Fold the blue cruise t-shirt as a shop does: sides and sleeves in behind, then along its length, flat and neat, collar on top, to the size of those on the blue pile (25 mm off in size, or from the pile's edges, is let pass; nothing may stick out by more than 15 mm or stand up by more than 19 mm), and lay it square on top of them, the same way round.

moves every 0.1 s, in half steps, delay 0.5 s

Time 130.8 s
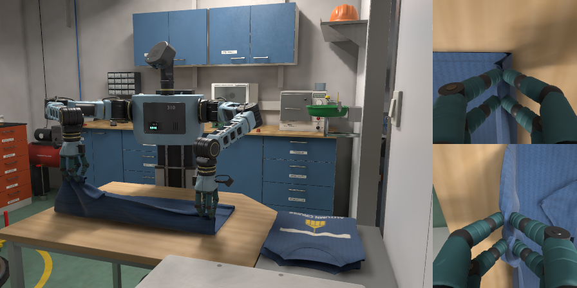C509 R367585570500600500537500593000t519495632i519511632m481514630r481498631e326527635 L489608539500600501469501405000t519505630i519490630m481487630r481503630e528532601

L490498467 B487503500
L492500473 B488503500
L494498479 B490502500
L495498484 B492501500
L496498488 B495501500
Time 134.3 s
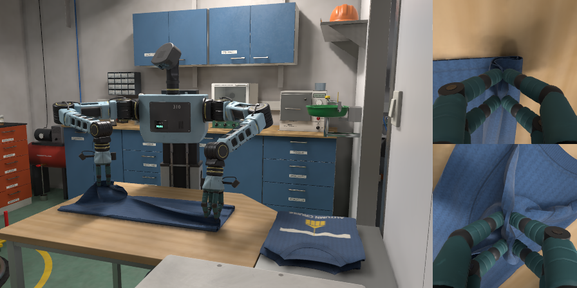C509 R380602613500600500464500593000t520495632i519511632m481513630r481498631e323533661 L493614551493597476470475408000t519505630i519490630m481487630r481503630e541534620

R506534523500484500500 L503512510494500502500
R502522516500488500500
hold
hold
hold
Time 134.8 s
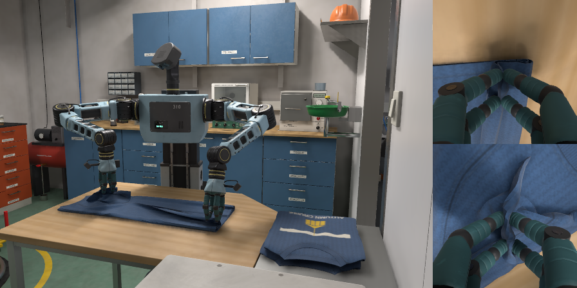C509 R382612619500600500448500585000t520495632i519511632m481513630r481498631e322536662 L493617553490595470471468410000t519505630i519490630m481487630r481503630e545535623

hold
hold
hold
R498500501 L500500500
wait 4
R497486492500506500500 L499494498502500499500
R494472479500512500500 L498490494503500498500
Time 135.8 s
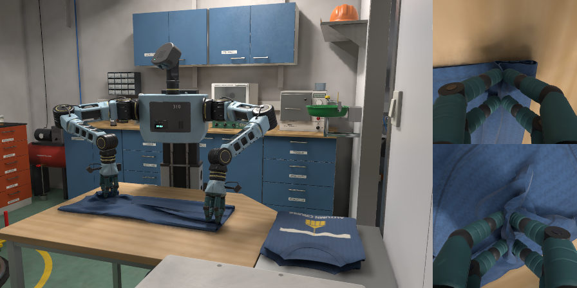C509 R383616621500600500443500582000t520495632i519511632m481513630r481498631e322537662 L494619554489594468471466410000t519505630i519490630m481487630r481503630e546536624

R491456466500518500500 L497486490506500498500
R488448459500522500500 L496484485508500497500
R486442453500526500500 L495482484510500497500
R485438446500528500500 L494480482512500496500
R483438440500532500500 L494480482512500496500
R482440435500534500500 L494480479512500496500
